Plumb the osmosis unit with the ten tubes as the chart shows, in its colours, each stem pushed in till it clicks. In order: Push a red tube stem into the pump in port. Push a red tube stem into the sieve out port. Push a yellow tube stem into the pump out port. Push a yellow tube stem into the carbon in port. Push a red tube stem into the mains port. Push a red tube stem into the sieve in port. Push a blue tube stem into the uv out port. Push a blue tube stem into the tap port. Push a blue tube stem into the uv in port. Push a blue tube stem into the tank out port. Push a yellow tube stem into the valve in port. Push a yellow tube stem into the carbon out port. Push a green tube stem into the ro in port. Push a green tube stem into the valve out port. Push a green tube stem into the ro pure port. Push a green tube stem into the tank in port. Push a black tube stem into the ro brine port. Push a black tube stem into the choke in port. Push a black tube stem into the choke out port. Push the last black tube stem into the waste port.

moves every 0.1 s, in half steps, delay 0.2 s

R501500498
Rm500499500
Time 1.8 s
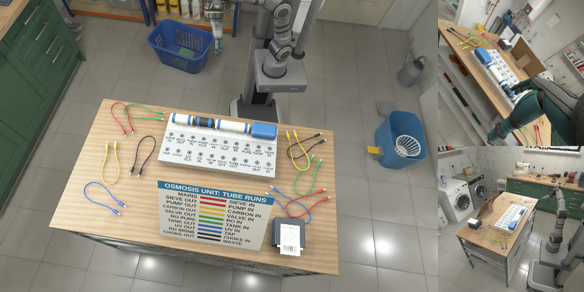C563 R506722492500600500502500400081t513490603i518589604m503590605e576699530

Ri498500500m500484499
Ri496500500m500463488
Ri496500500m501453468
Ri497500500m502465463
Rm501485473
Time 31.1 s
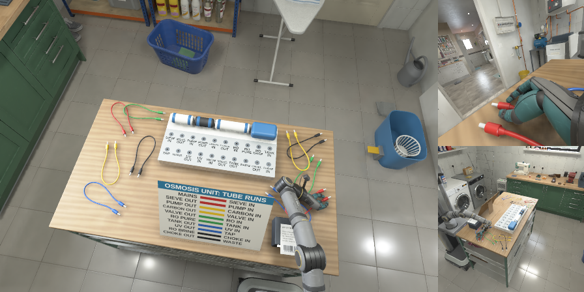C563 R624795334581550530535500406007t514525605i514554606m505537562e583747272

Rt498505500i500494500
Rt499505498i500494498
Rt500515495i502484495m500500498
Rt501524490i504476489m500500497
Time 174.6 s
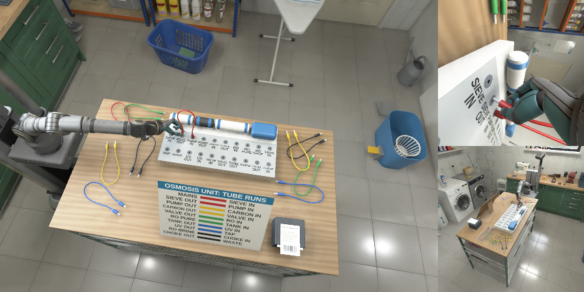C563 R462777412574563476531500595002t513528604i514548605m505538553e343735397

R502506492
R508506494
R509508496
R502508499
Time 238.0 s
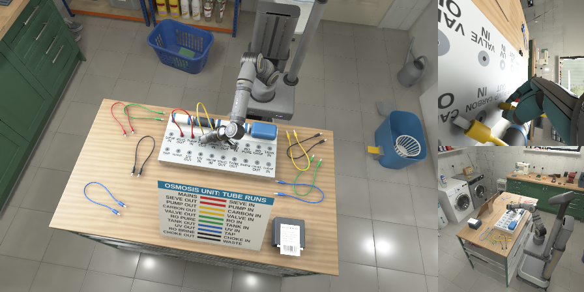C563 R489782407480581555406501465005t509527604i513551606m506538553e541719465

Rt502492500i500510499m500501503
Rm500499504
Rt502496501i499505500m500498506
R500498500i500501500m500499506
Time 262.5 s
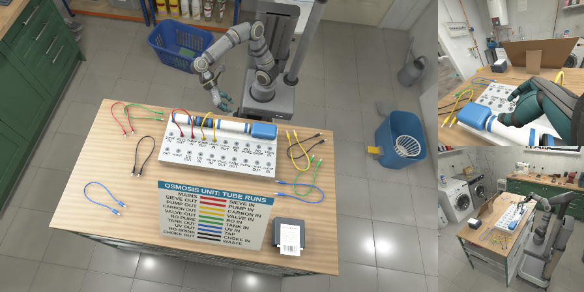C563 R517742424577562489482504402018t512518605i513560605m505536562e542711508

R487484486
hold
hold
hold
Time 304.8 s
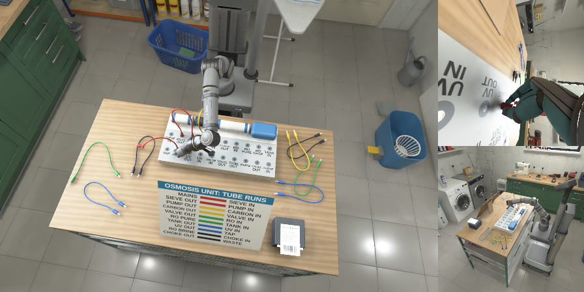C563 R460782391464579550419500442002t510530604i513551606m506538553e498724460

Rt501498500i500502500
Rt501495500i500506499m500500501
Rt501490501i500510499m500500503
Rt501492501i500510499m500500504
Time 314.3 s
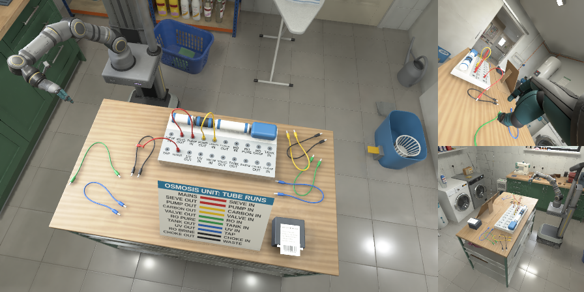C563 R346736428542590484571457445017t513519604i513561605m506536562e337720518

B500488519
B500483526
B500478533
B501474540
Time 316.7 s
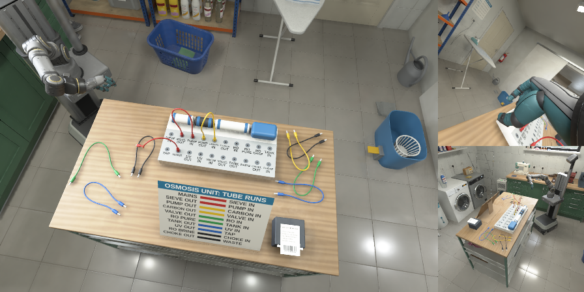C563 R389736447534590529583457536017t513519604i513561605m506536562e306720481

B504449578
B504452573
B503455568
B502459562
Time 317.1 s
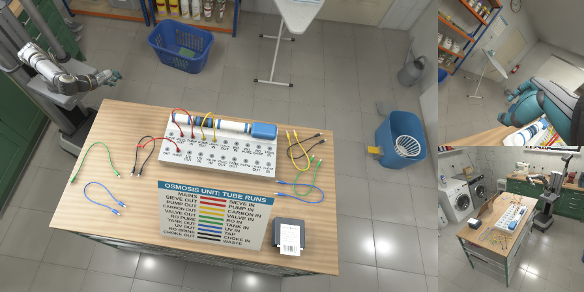C563 R394736456526590536573457554017t513519604i513561605m506536562e305720471

B502463557
B501467551
B501471544
B501476537
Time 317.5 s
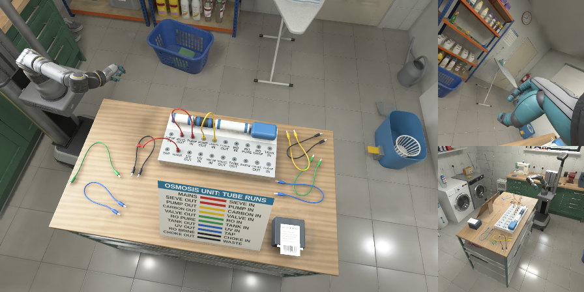C563 R396736463520590540563457565017t513519604i513561605m506536562e306720463

B501481530
B500485523
B500490515
B500495508
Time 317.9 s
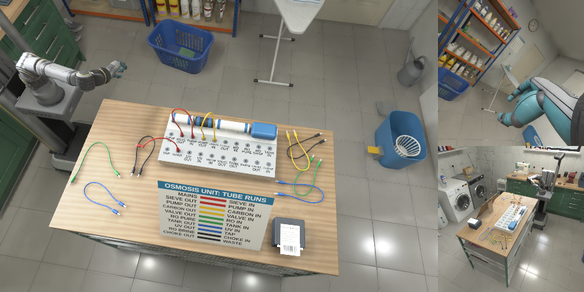C563 R397736468516590541556457571017t513519604i513561605m506536562e307720459

hold
hold
hold
hold
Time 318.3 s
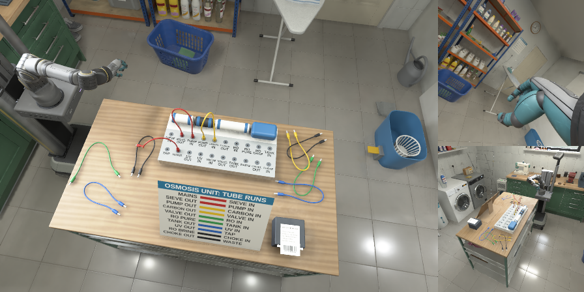C563 R397736469515590542555457572017t513519604i513561605m506536562e308720459

B501496500
B504487500
B508475499
B511463499
B514452499
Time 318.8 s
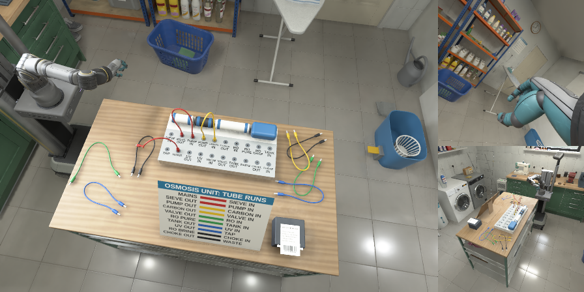C563 R398736467515590542554457572017t513519604i513561605m506536562e308720454

B517443499
B519437498
B520433498
B520432498
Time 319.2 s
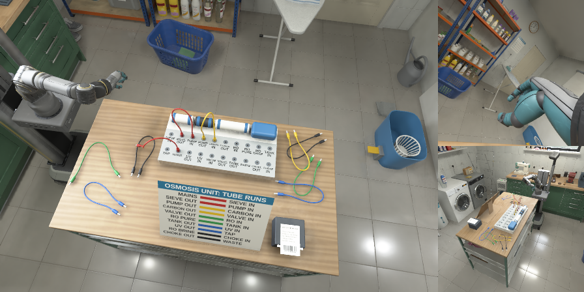C563 R401736445515590542555457572017t513519604i513561605m506536562e311720432

B520433498
B519437498
B517443498
B514452498
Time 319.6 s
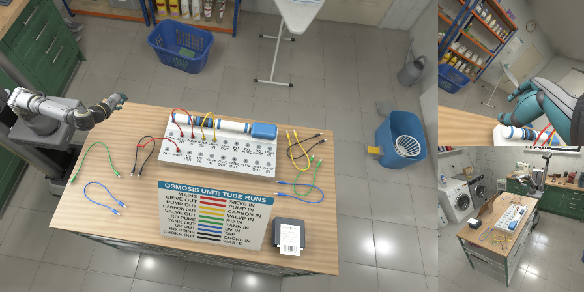C563 R404736417516590542555457572017t513519604i513561605m506536562e315720404

B511463499
B508475500
B504488500
hold
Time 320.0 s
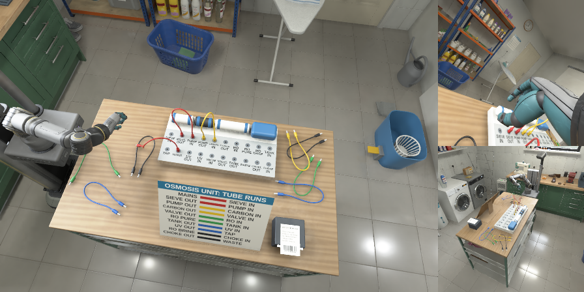C563 R407736397516589542555457571017t513519604i513561605m506536562e317720388

hold
hold
hold
hold
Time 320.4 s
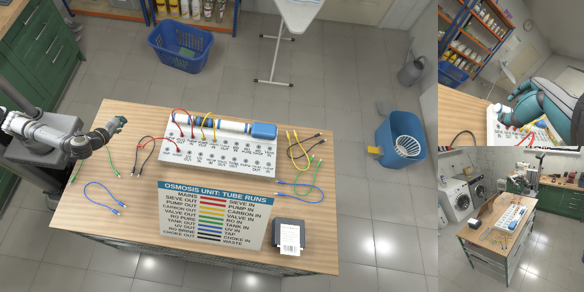C563 R407736396516590542555457571017t513519604i513561605m506536562e318720387

hold
R501522498500498500500
R499548496502496501500
R498584491502494501500
R498606491
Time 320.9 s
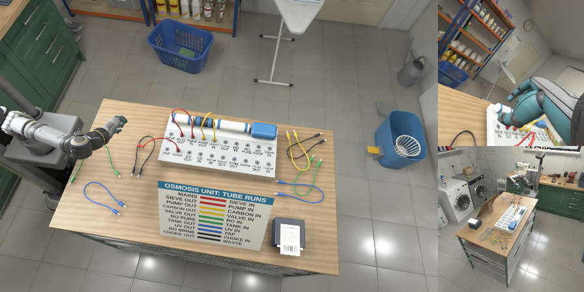C563 R407738396515590542555457572017t513519604i513561605m506536562e317720387

R498622491500500500500
R499624496
R499614502498504499500
R502598507498504501500
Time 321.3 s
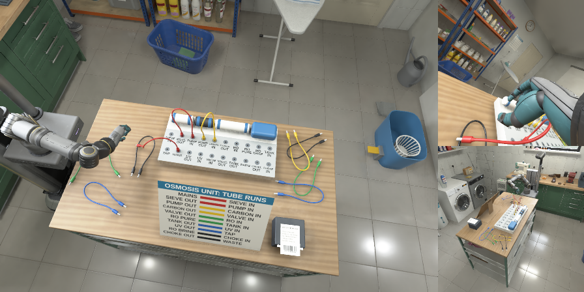C563 R407757395515589543554456572017t513519604i513561605m506536562e317721384

R504576509
R504556507
R501532504
hold
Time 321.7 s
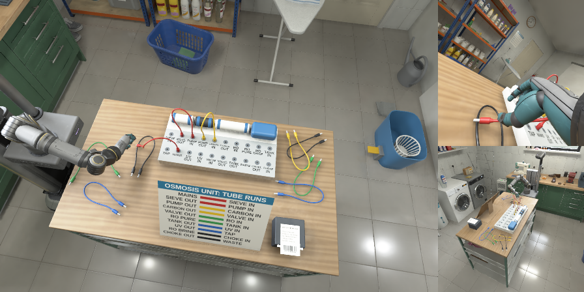C563 R407774396515589542556457571017t513519604i513561605m506536562e318723382

hold
hold
R502484501495500503500
R505468504490498507500
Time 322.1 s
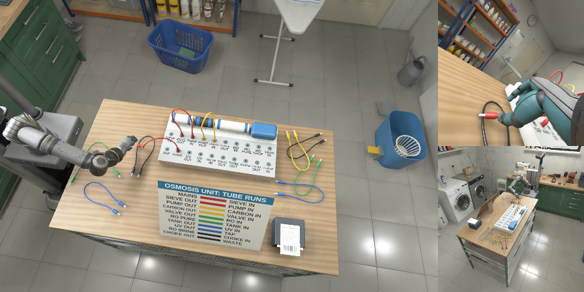C563 R407777396515590542556457571017t513519604i513561605m506536562e318723382

R510452515479494517500
R518446526470492525500
R524444534461492528500
R525448538454494529500
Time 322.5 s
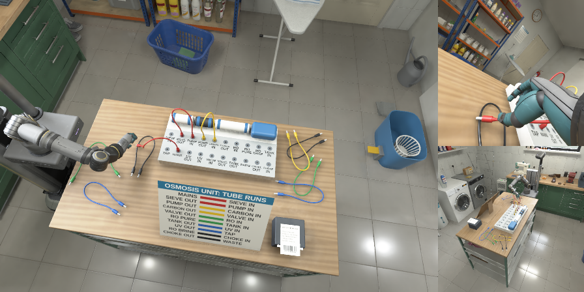C563 R409770398506594532556470577017t513519604i513561605m506536562e320722386

R521472535451498526500
R515504527452500522500
R508538515465502513500
R502556507479500507500
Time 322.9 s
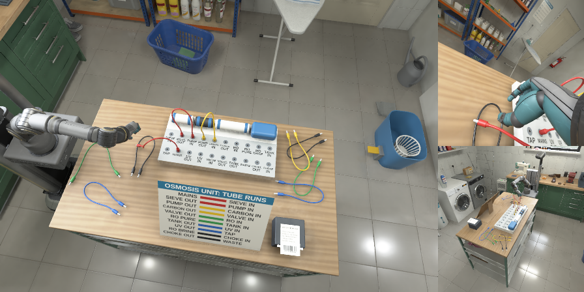C563 R412765403490599505557502582017t513519604i513561605m506536562e328725395

R498556499
R498544499
R499526498
hold
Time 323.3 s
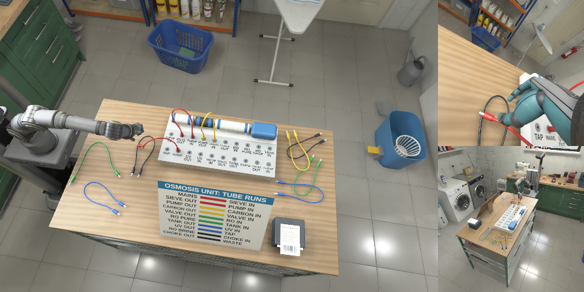C563 R412774404487599495557511582017t513519604i513561605m506536562e329725397

hold
hold
R487522501499502496500
R479544500498504493500
R480558496
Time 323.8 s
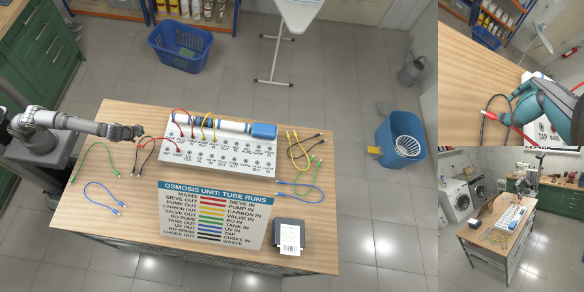C563 R412776404487599496557511582017t513519604i513561605m506536562e328724397

R491556493
R503548490
R507538490
R507524490
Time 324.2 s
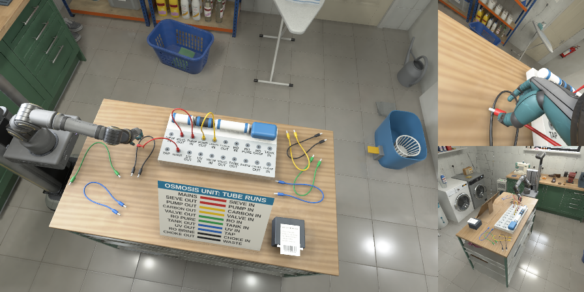C563 R409785403490599495559510580017t513519604i513561605m506536562e326722396

R507514491
R504506495
hold
hold
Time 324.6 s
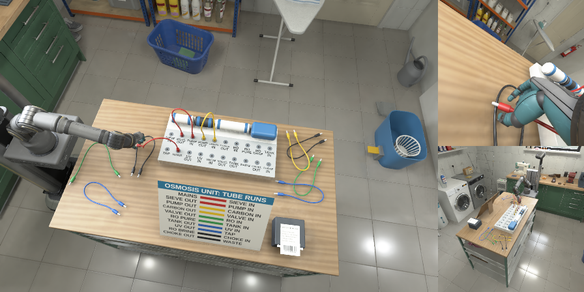C563 R410790402490599495559510580017t513519604i513561605m506536562e327724395

hold
R501502498499500498500t500504500i500495500
hold
R501502498t500504500i500494500
Rt500504500i500494500
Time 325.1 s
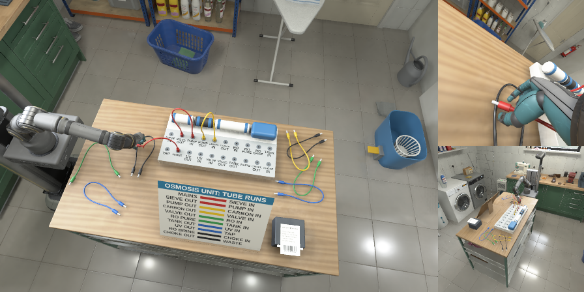C563 R411790401491599494559510580013t513521604i513557605m506536562e327724395

Rt500504500i500494500
R501500498t500504500i501494500
Rt500504500i501494500
Rt500504500i501494500
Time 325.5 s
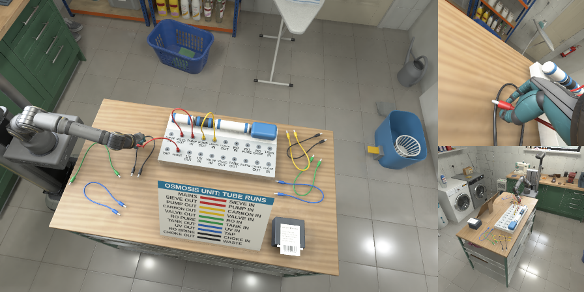C563 R411790401491599494559510580005t513525604i513551606m506536562e327724395

Rt500504499i501494498
Rt501513496i502486494m500500498
Rt502521491i504480489m500500497
Rt503523491i504480490
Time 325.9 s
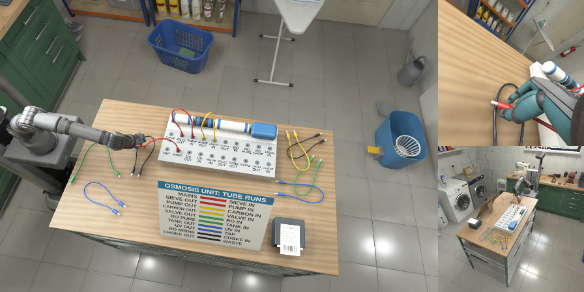C563 R411790401491599494559510580003t513526605i513547605m506536561e327724395

Rt503524490i504479490m500500497
Rt503523491
Rm500500497
Rt503522491
